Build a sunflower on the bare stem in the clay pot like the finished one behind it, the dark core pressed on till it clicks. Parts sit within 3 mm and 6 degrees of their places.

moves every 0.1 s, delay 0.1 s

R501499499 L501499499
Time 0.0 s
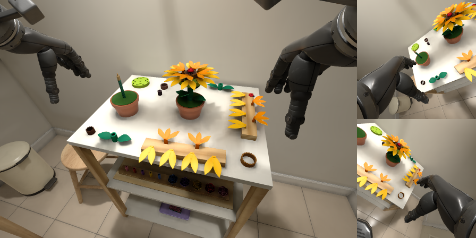C542 R543543306500600500518500598096t515488623i521606624m504606625r487607622l472604602e612514257 L434550340500600500481500402096t515512623i521394624m504394625r487393622l472396602e378546278 E511532

L504495495500501500500
L510490489500503500500
L518484481501505500500
L524481474500506500500
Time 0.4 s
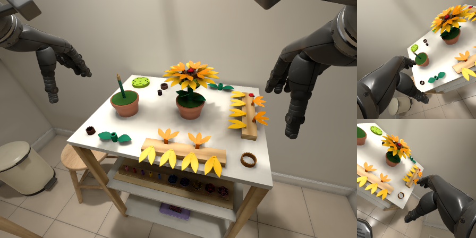C542 R543543306500600500518500598096t515488623i521606624m504606625r487607622l472604602e612514257 L437547338500600500479500402096t515512623i521394624m504394625r487393622l472396602e378545278 E511532

L527479471500507500500
L529480469500507500500
L527486471500507500500
L523494475500506500500
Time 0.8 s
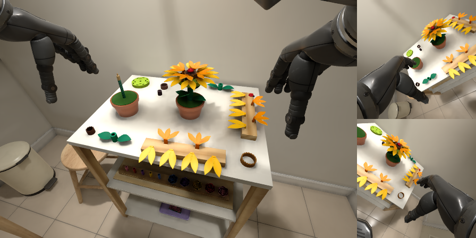C542 R543543306500600500518500598096t515488623i521606624m504606625r487607622l472604602e612514257 L448540326500600500470500405096t515512623i521394624m504394625r487393622l472396602e382541282 E511532

L515499484499504500500
L507500492
hold
hold
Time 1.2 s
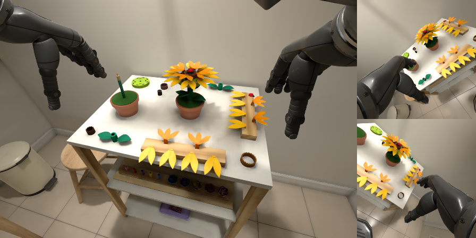C542 R543543306500600500518500598096t515488623i521606624m504606625r487607622l472604602e612514257 L452540321500600500465500406096t515512623i521394624m504394625r487393622l472396602e384539284 E511532

hold
hold
hold
L501498498
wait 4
Rr500498500 L501499499
Ri501500500m501500500r500475500l501490505
Ri502500500m502500500r501445484l504460505
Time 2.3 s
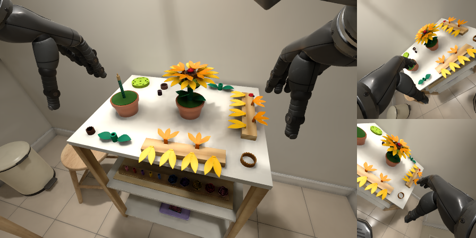C542 R543543306500600500518500598096t515488623i521606624m504606625r487605622l472604602e612514257 L453539321500600500465500406096t515512623i521394624m504394625r487393622l472396602e384539284 E511532

Ri502500500r502441458l507438483
Rr502463446l506449456
Rr501488463l503476456
Rr501499485l500498474
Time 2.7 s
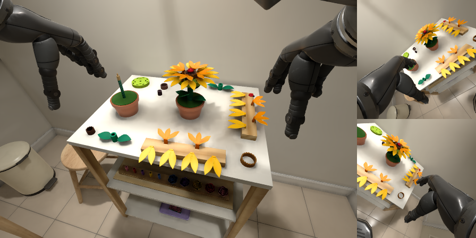C542 R543543306500600500518500598096t515488623i523606624m506606625r489540574l479538576e612514257 L453539321500600500465499406096t515512623i521394624m504394625r487393622l472396602e384539285 E511532

Rr500501497l500500494
Rr500500498l501500498
R500500499r500500499l501500498 L501500499e496498496
Re501497499 Le496496494
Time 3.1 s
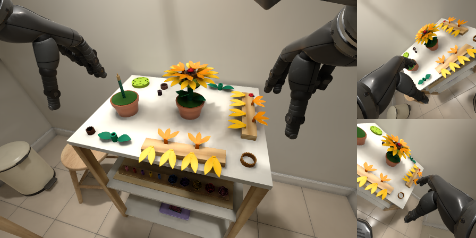C542 R543543306500600500518500598096t515488623i523606624m506606625r490540567l479538562e612514257 L453540321500600500465499406096t515512623i521394624m504394625r487393622l472396602e384539285 E511532

R501500499e501494498 Le495494493
R501500498e502492497 L500499499e495493492
Re502491496 Le494491490
Re502489496 Le494490489
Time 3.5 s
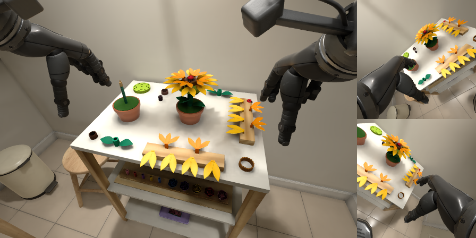C541 R544549309500600500518500598096t515488623i523606624m506606625r490540566l479539560e613518259 L453545324500600500465500406096t515512623i521394624m504394625r487393622l472396602e383542285 E511532

R501501500e501488496 Le493488488
Re501487496 Le493487488
Re501489497 Le494488488
Re501488497 Le494487489
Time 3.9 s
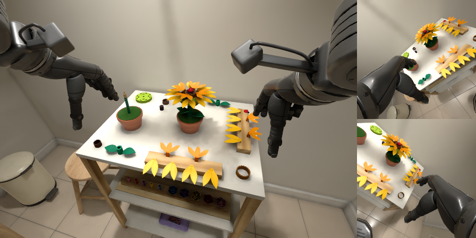C539 R545558314500600500518500598096t515488623i523606624m506606625r490540566l479539560e614522262 L454554329500600500465500406096t515512623i521394624m504394625r487393622l472396602e381546286 E511532

Re501488497 Le495487489
R501499498e501487497 Le495487489
Re501486497 Le495485489
R500498499e500485498 L501498498e495484489
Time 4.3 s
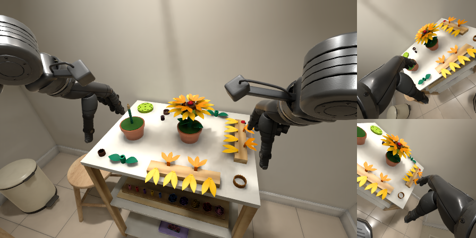C536 R546568319500600500518500598096t515488623i523606624m506606625r490540566l479539560e615526266 L455564334500600499465499406096t515512623i521394624m504394625r487393622l472396602e380551286 E511532

Re500489499 Le496487491
hold
R501499499e500496499 Le498495496
Re501496498
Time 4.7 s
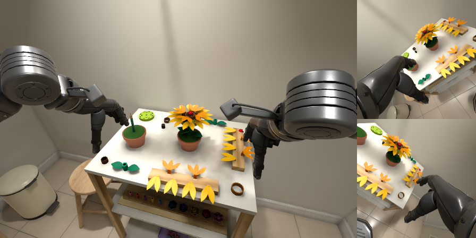C535 R546575322500600500518500598096t515488623i523606624m506606625r490540566l479539560e616529269 L456571337500600499465499406096t515512623i521394624m504394625r487393622l472396602e380552287 E511532

R501497499
hold
hold
hold
B504503503
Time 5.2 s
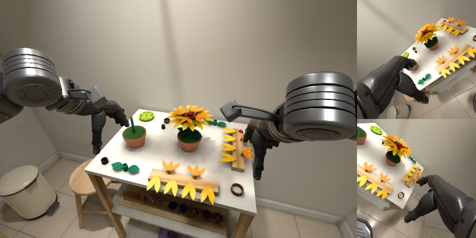C535 R546576322500600500518500598096t515488623i523606624m506606625r490540566l479539560e616529269 L456572337500600499465499406096t515512623i521394624m504394625r487393622l472396602e379552286 E511532

B513509510
B525518519
B536526527
B544533533
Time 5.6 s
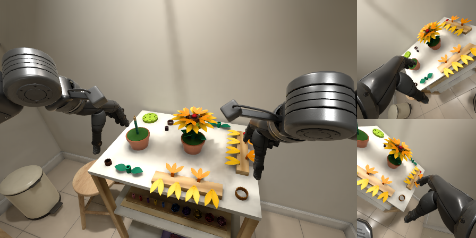C534 R546575323500600501518499598096t515488623i523606624m506606625r490540566l479539560e615529271 L456571338499600500465500406096t515512623i521394624m504394625r487393622l472396602e378552289 E511532

L496502505500500499500 B548536537
B550538539
L500497497 B548536537
B543532533
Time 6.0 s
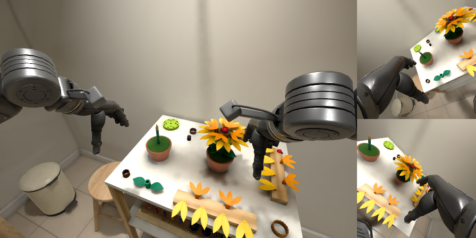C535 R546576322500600500518500598096t515488623i523606624m506606625r490540566l479539560e616529268 L456572337500600500465500406096t515512623i521394624m504394625r487393622l472396602e379552285 E511532

B535526527
B525518520
B514510511
hold
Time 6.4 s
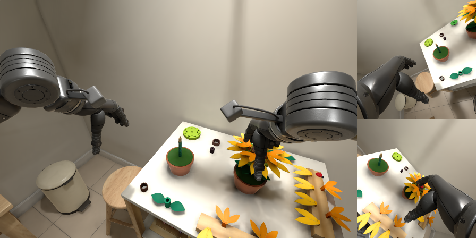C535 R547576321500600499518501598096t515488623i523606624m506606625r490540566l479539560e617529266 L456572336500600500465500406096t515512623i521394624m504394625r487393622l472396602e380552284 E511532

hold
hold
hold
hold
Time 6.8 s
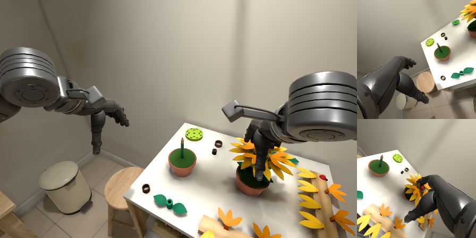C535 R546575322500600500518500598096t515488623i523606624m506606625r490540566l479539560e616529269 L456571337500600501465501406096t515512623i521394624m504394625r487393622l472396602e379552287 E511532

hold
hold
hold
hold
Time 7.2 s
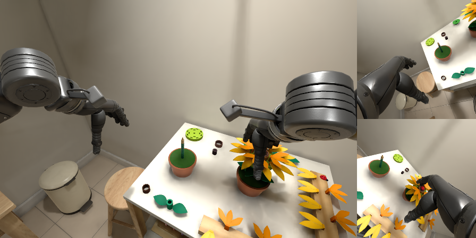C535 R546576322500600500518500598096t515488623i523606624m506606625r490540566l479539560e616529268 L456572337500600500465500406096t515512623i521394624m504394625r487393622l472396602e379552286 E511532

R510494506t500505501i500491501m500494500
R520490516t500511501i500486501m500489500
R533493526t500511501i501486500m500488500
R541500531t500513500i501489500m500488500
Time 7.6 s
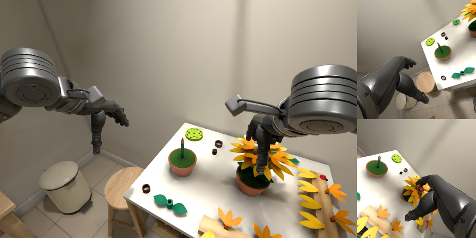C535 R550574325500600500518500598090t515493624i523596626m506600625r490540566l479539560e618529267 L456572337500600500465500406096t515512623i521394624m504394625r487393622l472396602e379552286 E511532

R545506535t500512500i500488500m500488500
R545510535t500512500i500487500m500488500e510513492
R544513535t500513500i500488500m500488500e508512494
R543515534501501500500t500511500i500495500m501488500e506513497
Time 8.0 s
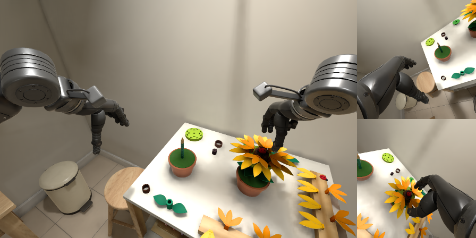C535 R566576339500600499518501598059t515508624i524580625m506585625r490540566l479539560e622535263 L456572337500600500465500406096t515512623i521394624m504394625r487393622l472396602e379552286 E511532

R543518533501503501500t500510500i500495500m501493500e503513501
R543520533501505502500t500502500m500495500
R541522533501506503500t500503500i500497500m500497500
R540524532502508503500
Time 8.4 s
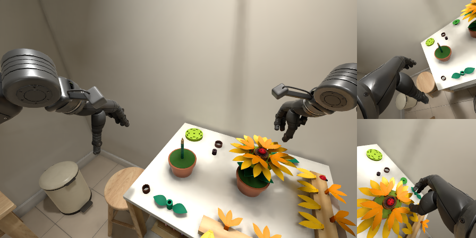C535 R584583353498600499522501598038t515520624i524573625m507574625r490540566l479539560e624541263 L456572337500600500465500406096t515512623i521394624m504394625r487393622l472396602e379552286 E511532

R539527531502509504500t500509498i499495499m500495498r500500498l500501498
R537529529502509504500t500501500i500499500m500499500r500500499l500501500 L500499499
R535533528502509504500i500501500r500500501
R533536526503510503500t500497501m500502501r500500501l500500501
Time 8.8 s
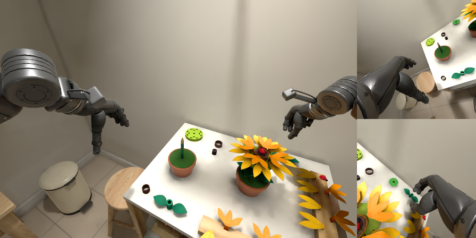C535 R600594366493600501532501595029t515525623i523569625m506569624r490540565l479539559e622547267 L456572337500600500465500406096t515512623i521394624m504394625r487393622l472396602e379552286 E511532

R530541524503510503500e489519515
R525543521503509504500e488520515
R518541516503508503500
R513538510502507503500
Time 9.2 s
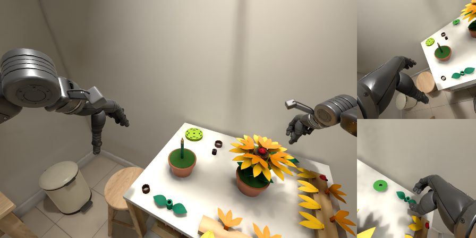C535 R613610376489599505544501590034t515522624i524571625m506571625r490540566l479539560e618555273 L456572337500600500465500406096t515512623i521394624m504394625r487393622l472396602e379552286 E511532

R507531506502506502500
R503526503502504502500
R501520501502503501500
R500515500501503501500
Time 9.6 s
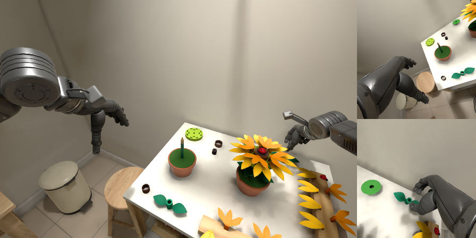C535 R617624380486599508552500586034t515522624i524571625m506571625r490540566l479539560e615563276 L456571337500600500465500406096t515512623i521394624m504394625r487393622l472396602e379552286 E511532

R500507499
hold
R500499499
hold
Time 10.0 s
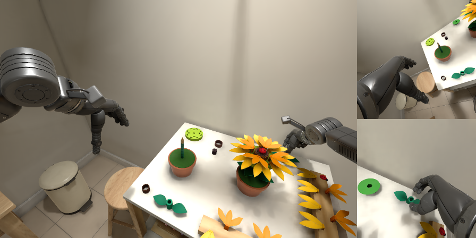C535 R617629380485598510554500584034t515522624i524571625m506571625r490540566l479539560e614565277 L456571337500600500465500406096t515512623i521394624m504394625r487393622l472396602e379552286 E511532

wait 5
R500497498
hold
hold
hold
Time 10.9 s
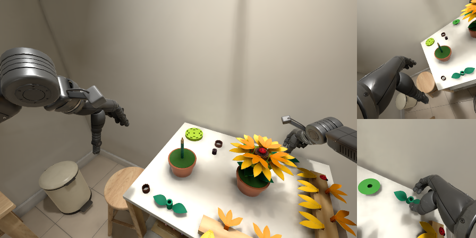C535 R617628380485598510554500584034t515522624i524571625m506571625r490540566l479539560e614565277 L456571337500600500465500406096t515512623i521394624m504394625r487393622l472396602e379552286 E511532

R500509500
R500518500
R499522500
R500518500
R500510499
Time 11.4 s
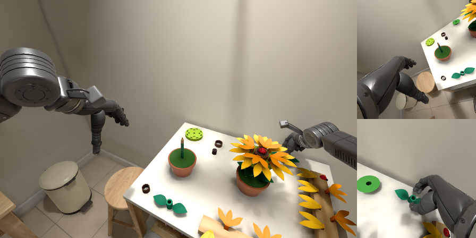C535 R617634380485598509554500584034t515522624i524571625m506571625r490540566l479539560e613568277 L456571337500600500465500406096t515512623i521394624m504394625r487393622l472396602e379552286 E511532

hold
R500499499
hold
hold
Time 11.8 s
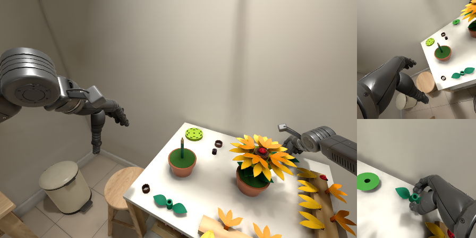C535 R617637380485598510554500584034t515522624i524571625m506571625r490540566l479539560e612570278 L456571337500600500465500406096t515512623i521394624m504394625r487393622l472396602e379552286 E511532

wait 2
Rt500504500i500498500m500497500
Rt500509500i500492500m500492500
Rt500503500i500496500m500497500
Rt500506499i500498500m500497499r500500499l500500499
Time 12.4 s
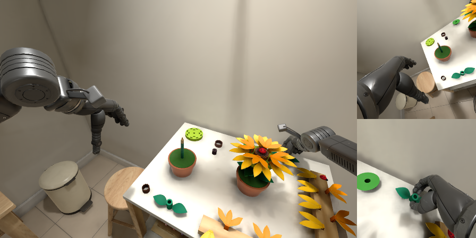C535 R617637380485598510554500584024t515528625i524567625m506566625r490540566l479539560e612570278 L456571337500600500465500406096t515512623i521394624m504394625r487393622l472396602e379552286 E511532

Rt500501500i500498500m500498500r500500501l501500500
Rt500504500i500496500m500495500r500500501
Ri500495500
Rt499500500i500499500m500499500
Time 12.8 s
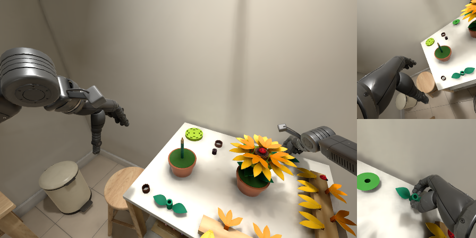C535 R617637380485598510554500584018t515530624i524564625m506563625r490540566l479539560e612570278 L456571337500600500465500406096t515512623i521394624m504394625r487393622l472396602e379552286 E511532

Rt500504499i500499500m500498499r500500499l500500499
Rt501509498i499497499m500497499r500500497l500500497
Rt501508498
Rt501508498i499496499m500495499r500500497l501500497
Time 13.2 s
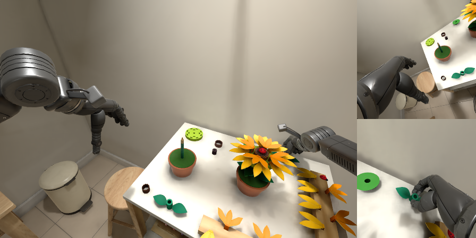C535 R617637380485598510554500584015t515532624i523563625m507563625r490540565l479539558e612570278 L456571337500600500465500406096t515512623i521394624m504394625r487393622l472396602e379552286 E511532

Rm499495498r500500497l501500497
Rt500507498i500496499r500500497
Rr500500497l500500498
Rr500500497l500500498
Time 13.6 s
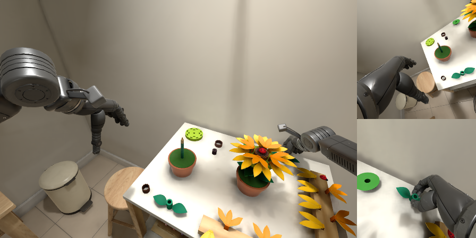C535 R617637380485598510554500584014t515533624i523562625m506561625r490540561l479539555e612570278 L456571337500600500465500406096t515512623i521394624m504394625r487393622l472396602e379552286 E511532

hold
Rr500501498l500501498
R500495499e500495501
R501490499
R494484501r499501499l500501499
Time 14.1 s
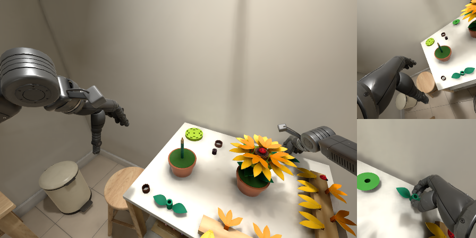C535 R617637380485598509554500584013t515533624i524561625m506561625r490540558l479540552e612569278 L456571337500600500465500406096t515512623i521394624m504394625r487393622l472396602e379552286 E511532

R482482505500499500500
R467479509
R456477511500498500500r500501499l500501499
R449475511500498500500e485485515
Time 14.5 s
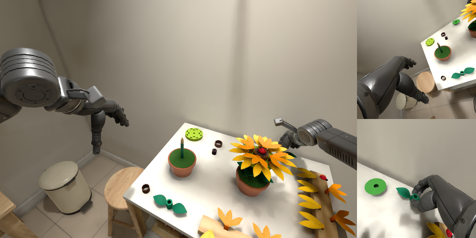C535 R610630382485598509553500585013t515534624i524561625m506561625r490541557l478541551e611566280 L456572337500600500465500406096t515512623i521394624m504394625r487393622l472396602e379552286 E511532

R446475509500498500500
R446475506500498500500
R446476503500498500500
R445477501500498500500e482487513
